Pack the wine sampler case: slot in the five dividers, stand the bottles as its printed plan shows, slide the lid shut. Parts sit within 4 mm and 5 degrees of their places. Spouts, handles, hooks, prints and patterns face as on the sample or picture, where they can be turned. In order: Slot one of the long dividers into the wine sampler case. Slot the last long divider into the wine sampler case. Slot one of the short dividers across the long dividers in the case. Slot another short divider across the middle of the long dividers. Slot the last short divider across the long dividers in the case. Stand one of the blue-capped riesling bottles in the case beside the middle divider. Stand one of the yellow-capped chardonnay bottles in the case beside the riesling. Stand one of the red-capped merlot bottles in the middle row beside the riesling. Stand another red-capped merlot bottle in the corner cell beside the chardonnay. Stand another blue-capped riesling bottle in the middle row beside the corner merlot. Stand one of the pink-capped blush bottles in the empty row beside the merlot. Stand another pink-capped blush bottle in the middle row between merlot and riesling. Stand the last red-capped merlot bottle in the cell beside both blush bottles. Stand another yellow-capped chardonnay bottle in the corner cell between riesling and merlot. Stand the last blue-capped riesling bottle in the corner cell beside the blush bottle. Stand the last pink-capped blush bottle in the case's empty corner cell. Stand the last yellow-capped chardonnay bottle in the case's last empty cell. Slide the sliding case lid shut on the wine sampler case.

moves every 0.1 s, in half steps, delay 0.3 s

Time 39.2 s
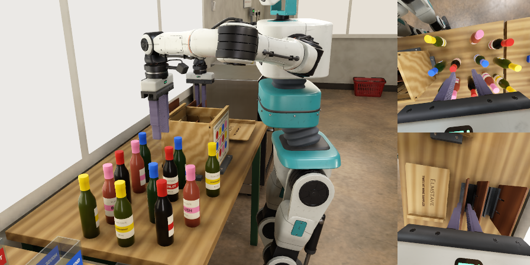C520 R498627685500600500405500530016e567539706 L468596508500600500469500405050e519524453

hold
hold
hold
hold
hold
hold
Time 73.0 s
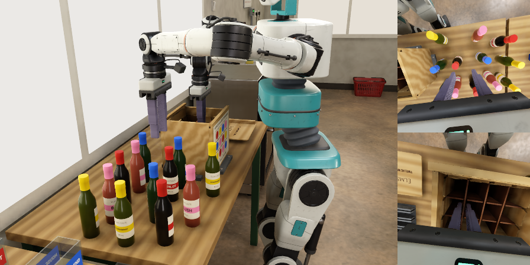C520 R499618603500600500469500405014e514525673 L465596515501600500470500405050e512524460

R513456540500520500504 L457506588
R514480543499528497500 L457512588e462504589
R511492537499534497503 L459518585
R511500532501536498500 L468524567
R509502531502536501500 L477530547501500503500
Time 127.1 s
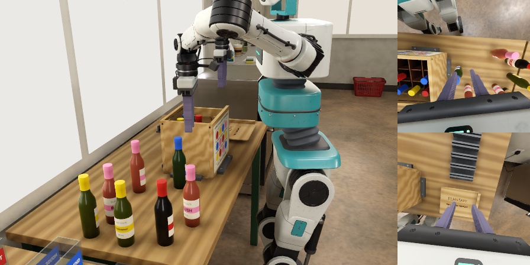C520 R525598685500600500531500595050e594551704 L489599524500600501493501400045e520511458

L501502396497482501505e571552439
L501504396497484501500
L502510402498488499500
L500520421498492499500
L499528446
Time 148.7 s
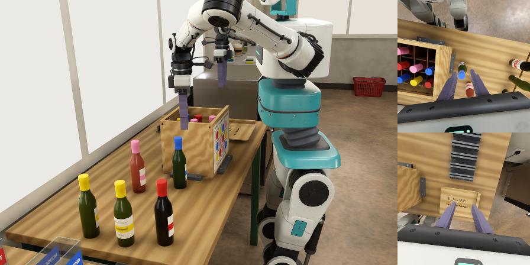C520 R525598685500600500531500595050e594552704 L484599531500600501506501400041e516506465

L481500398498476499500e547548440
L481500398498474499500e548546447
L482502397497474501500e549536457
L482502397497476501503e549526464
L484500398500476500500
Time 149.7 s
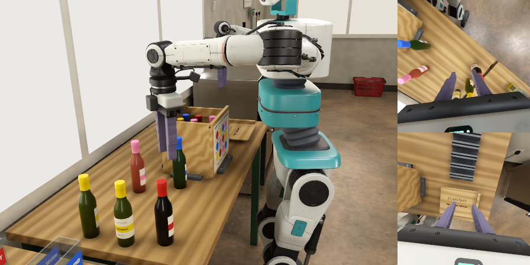C520 R525598685500600500531500595050e594551704 L475600473500600501550501413048e542528438

L496520484
L498512496e498510499
hold
hold
hold
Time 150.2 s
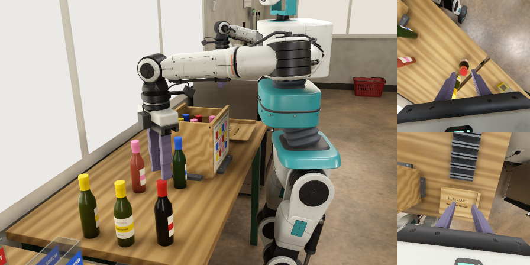C520 R525598685500600500531500595050e594551704 L472605460500600500553500415048e543531436

L502514501500500500494
L502530501500500500488
L500536500
L499534502
L499520502
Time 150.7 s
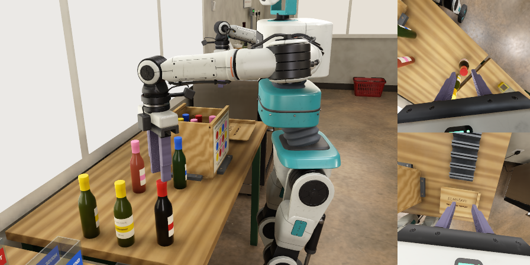C520 R525598685500600500530500595050e594551704 L473608461500600500553500415048e543532436

hold
hold
L500498500500498500464
hold
L500500500500500500500
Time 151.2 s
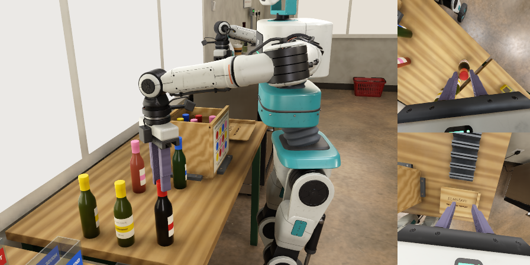C520 R525598685500600500531500595050e594551704 L472614461500600500553500415036e543533437

hold
hold
hold
L500484500
L501466503
L503440515500504500500
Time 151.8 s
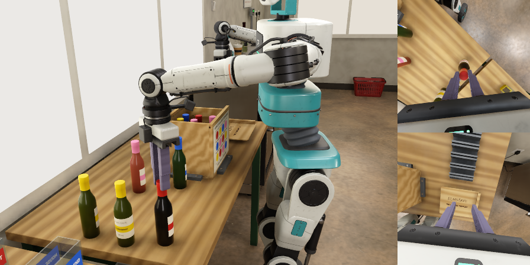C520 R525598685500600500531500595050e594551704 L472614461500600500554500416026e543533437

L511424532500508500500
L517426559499514502500
L522438580500520500500
L526444590501522498500e484470511
L525444591500520500500e479464516
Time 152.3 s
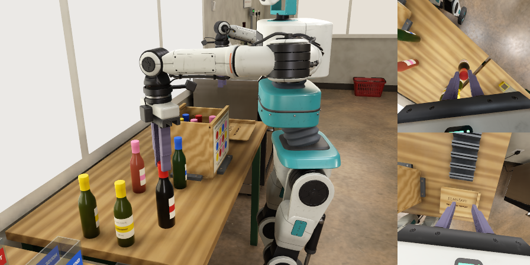C520 R525598685500600500531500595050e594551704 L475598468500600500548500412026e543530437

L525444591500520500500e472466520
L525444591500522500500e470464524
L525446591502522501500e468458530
L528446591503522499500
L526444590501522498500
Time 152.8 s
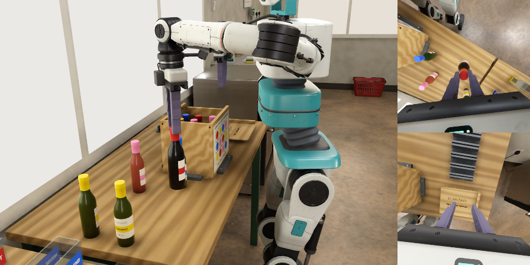C520 R525598685500600500530500595050e594551704 L482583494500600499529499404026e536521442

L526446590500520500500
L525446591502520501500
L525446591502522501500e469450556
L525446591500522500500e470448563
L526450594500520500500e471452569
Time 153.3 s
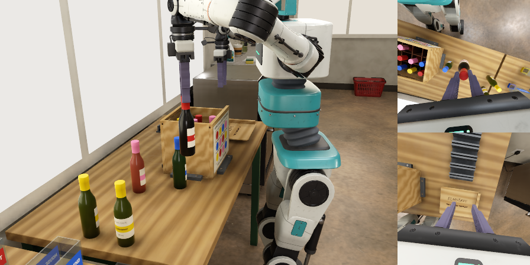C520 R525598685500600500530500595050e594551704 L489568519500600500509500400026e525509454

L527458595502520501500e472460572
L528466598502522501500e474464575
L529476601500522500500e475466582
L528484602500520500500e477472586
L530492603502520501500e480480588
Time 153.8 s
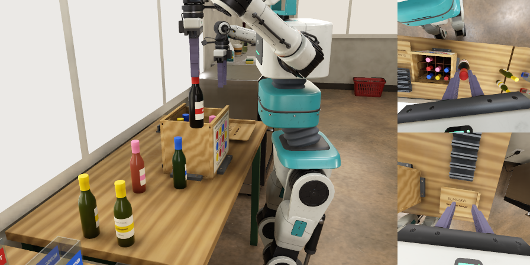C520 R525598685500600500530500595050e594551704 L496556545500600500488500401026e517496474

L529498601502518501500e483486588
L525500587500512500500e489490577
L519504567501508498500e494494561
L512512539
L504520516502500501500
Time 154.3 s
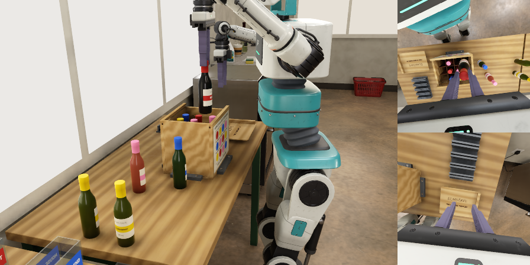C520 R525598685500600500530500595050e594551704 L504554573500600499471499404026e512491499

L501518503
L500512500
hold
hold
hold
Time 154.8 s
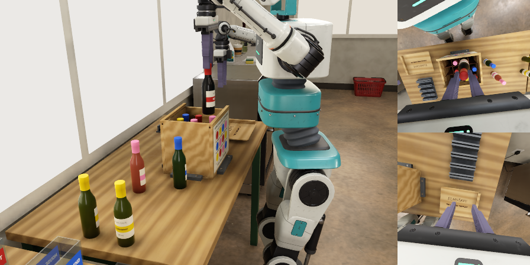C520 R525598685500600500530500595050e594551704 L506559579500600500470500405026e511491504

L500510500
L498526499
L498544499
L500556500
L500554500e489516503
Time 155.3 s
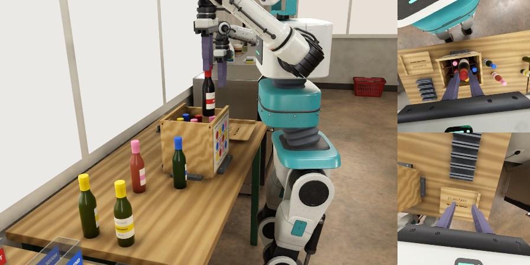C520 R525598685500600500531500595050e594551704 L505562579500600500470500405026e510493503

L500548500e492512505
L501544498e491512504
L500544500e490514506
L500554500e486520508
L500564500e485524510
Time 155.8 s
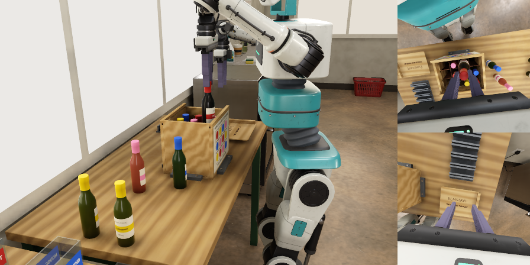C520 R525598685500600500531500595050e594551704 L505577579500600500470500405026e506497504

L503572499e484526511
L501574498e483530513
L500574500e484532516
L500570500e485530517
L500554500
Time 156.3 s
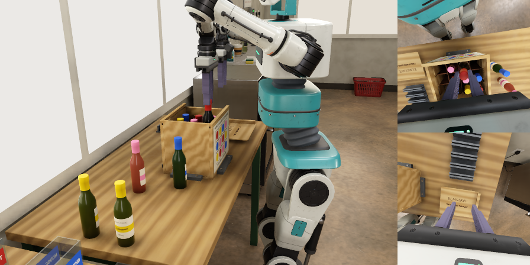C520 R525598685500600500530500595050e594551704 L505596578500600500470500405026e502504507

L501538498
L500528500
L500520500
L500510500
hold
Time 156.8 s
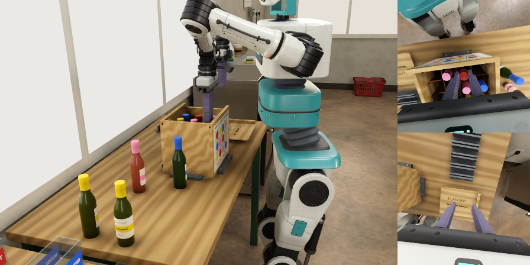C520 R525598685500600500531500595050e594551704 L505610578500600500470500405026e499511511

hold
L500498500
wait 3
L500500500500500500510
L500500500500500500507
hold
hold
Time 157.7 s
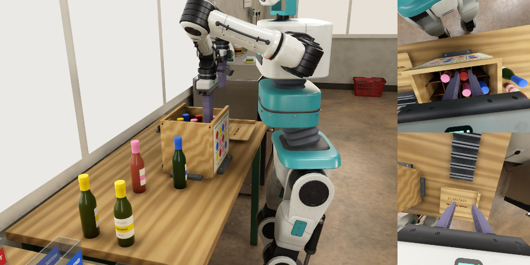C520 R525598685500600500531500595050e594551704 L505612578500600500470500405026e498512511

L500494500
L500482500
L499466497
L494448487
L486446469500498500500
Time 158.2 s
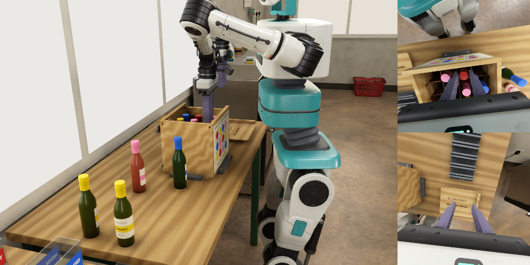C520 R525598685500600500530500595050e594551704 L505610579500600500470500405033e499511510

L473462444500494500500
L462480427500490500503e514490425
L456494414498484499500e517496420
L453500410498478499504
L453502410498478499500
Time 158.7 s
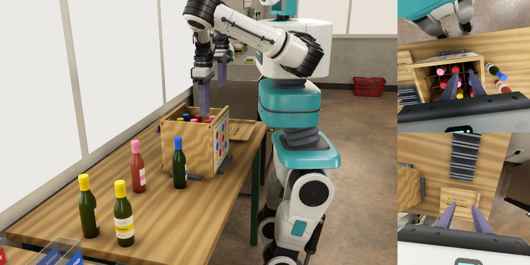C520 R525598685500600500531500595050e594551704 L500599567500600501474501403033e502506496

L453500410500478500506
L453500407499478502500e533506429
L453502407497478501500
L453500410497478501500
L453500410500478500503
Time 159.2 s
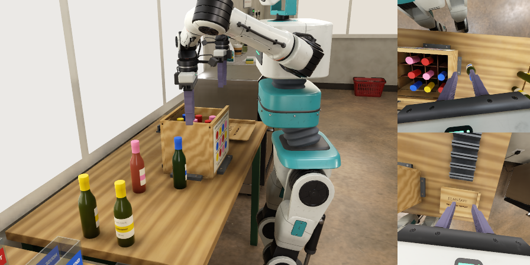C520 R525598685500600500531500595050e594551704 L487599541500600501495501400039e509509473

L453500410500478500500
L454502408497476501500e531512460
L452502409497476501500e527510467
L452500409499478502503e524512470
L453500410499478502500e519524472
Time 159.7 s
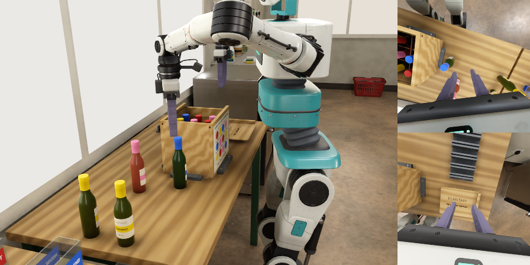C520 R525598685500600500531500595050e594552704 L474599516500600500517500401042e518514458

L453500410500478500500e515532474
L454502408498478499500
L454502408497478501503
L452500409499478502500
L453502410499480502500
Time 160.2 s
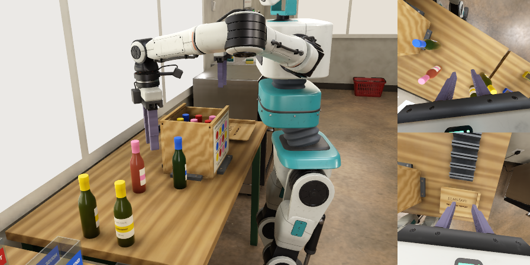C520 R525598685500600500531500595050e594552704 L461599490501600501538500407045e524520450

L454506413497484501500
L457514419497488501500
L467522438
L478526462
L489522484
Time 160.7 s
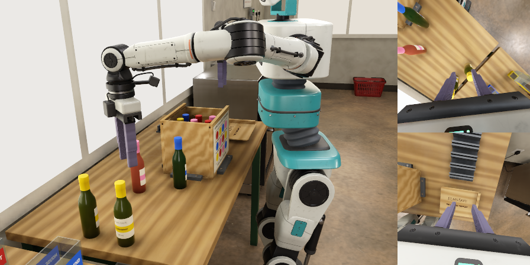C520 R525598685500600500531500595050e594552704 L448601465501600500553500415048e521524451

L498514496
hold
hold
hold
L499508502500500500497
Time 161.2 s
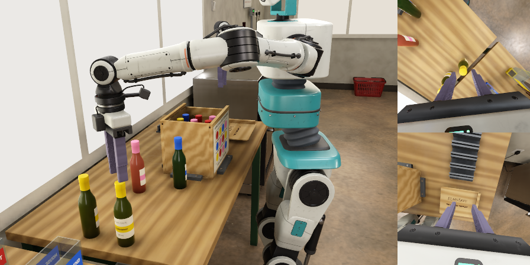C520 R525598685500600500531500595050e594552704 L446606460500600500553500415048e520527452

L500516504e496500502
L500526504e496504502
L501532503500500500491e496506502
L502530501e497510501
L499520502
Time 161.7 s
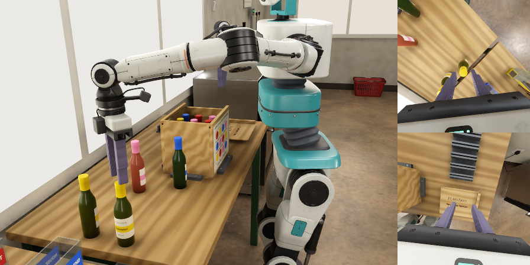C520 R525598685500600500530500595050e594551704 L446609461500600500553500415045e519527452

L500510500
L500502500
hold
L500500500500500500464
hold
